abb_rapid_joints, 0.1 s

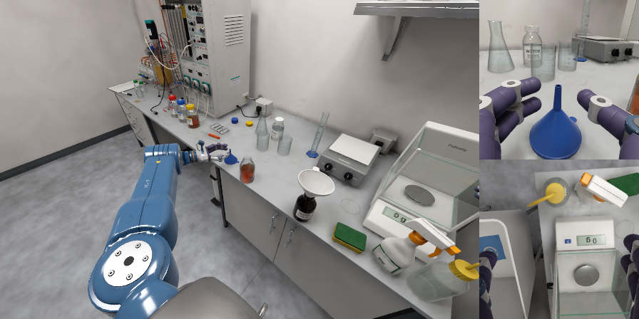R joints 136 0 45 0 -89 -90, 662 -225 337, 1 0 -100, 0 100 0, 126, tips 0 -75 146, 12 74 147, -12 74 147. L joints 85 57 43 96 -88 -46, 592 595 73, 88 -47 -4, -47 -88 0, 37, tips 0 27 145, 12 -26 146, -12 -26 146. Torso joints 656. Camera 138 58 645, 53 52 -67, 69 -72 -1
T_ROB_R: MoveAbsJ [135.8,0.0,44.9,0.0,-89.1,-90.1], vmax, fine, tool0;
T_ROB_R: g_MoveTo 126.1;
T_ROB_R: Set_thumb [0.0,-74.9,145.6];
T_ROB_R: Set_index [11.5,73.6,146.7];
T_ROB_R: Set_middle [-11.5,73.6,146.7];
T_ROB_L: MoveAbsJ [85.5,56.5,42.8,95.7,-87.8,-45.6], vmax, fine, tool0;
T_ROB_L: g_MoveTo 36.6;
T_ROB_L: Set_thumb [0.0,27.5,145.1];
T_ROB_L: Set_index [11.5,-26.5,146.1];
T_ROB_L: Set_middle [-11.5,-26.1,146.5];
Set_torso [655.9];

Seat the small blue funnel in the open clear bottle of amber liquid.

T_ROB_L: MoveAbsJ [81.7,54.2,39.5,99.6,-88.0,-44.4], vmax, fine, tool0;
T_ROB_L: g_MoveTo 30.0;
T_ROB_L: Set_thumb [0.0,23.5,145.1];
T_ROB_L: Set_index [11.5,-22.5,146.1];
T_ROB_L: Set_middle [-11.5,-21.1,146.5];
